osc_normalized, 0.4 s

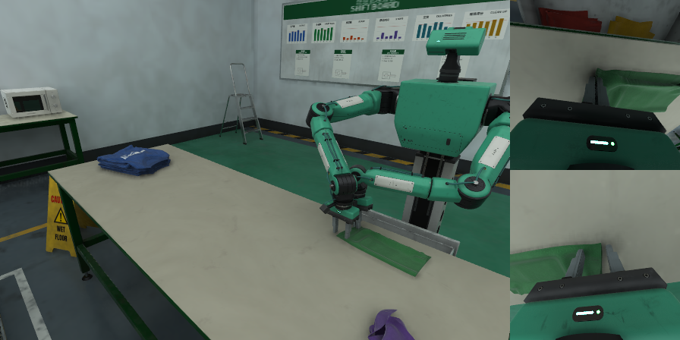R 645 -117 822, -10 2 -99, -9 -100 -1, 42. L 544 -101 815, 10 19 -98, 7 98 20, 2. Base. Camera 1565 293 1459, -68 -64 -37, -69 73 0

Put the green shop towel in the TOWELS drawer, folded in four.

[-0.002, -0.005, -0.034, 0.000, 0.000, 0.000, 0.24, 0.000, 0.000, 0.000, 0.000, 0.000, 0.000, 0.92, 0.000, 0.000, 0.000]
